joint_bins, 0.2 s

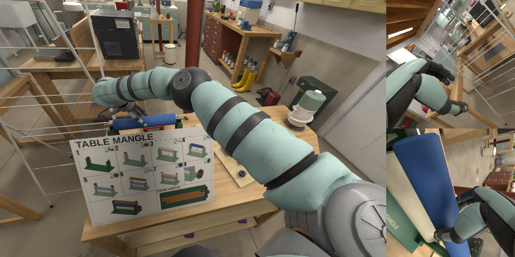R joints 108 20 -117 48 121 -94 81, 631 -143 171, -37 -43 -83, 92 -31 -25, 40, tips 12 12 105, 18 64 105, 4 66 105. L joints 117 116 -103 124 -127 46 -143, 497 398 361, 39 0 -92, -92 0 -39, 46, tips 12 -10 105, 17 -69 106, 3 -69 105. Torso joints 232. Base. Head -31 37. Camera 142 -43 600, 59 -42 -69, -52 -85 8

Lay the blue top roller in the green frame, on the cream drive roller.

124 126 128 125 125 131 128 81 128 128 128 128 128 128 128 128 128 128 128 128 128 128 128 128 146 128 128 128 128 128 128 128 128 128 128 128 128 128 128 128
